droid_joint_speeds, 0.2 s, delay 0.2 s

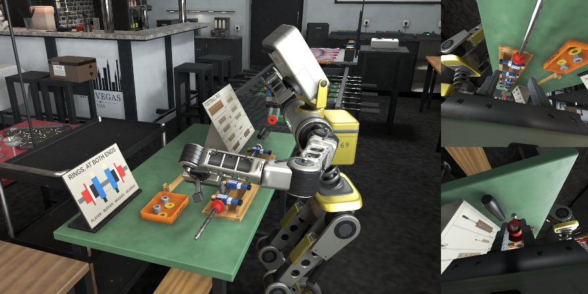R joints -41 111 -90 50 45 108 0, 71 -641 91, 22 61 -76, -94 35 1, 26. L joints 102 69 -97 88 134 -94 -88, 404 291 171, -22 -60 -77, 94 -35 0, 60. Torso joints 346. Base. Camera 391 1353 740, -1 -93 -38, -100 2 0

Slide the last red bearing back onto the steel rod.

[-0.05, -0.17, 0.26, -0.11, -0.11, -0.16, 0.09, 1.00, 0.00, 0.00, 0.00, 0.01, 0.00, 0.00, 0.01, 0.45, 0.000, 0.000, 0.000, 0.00]
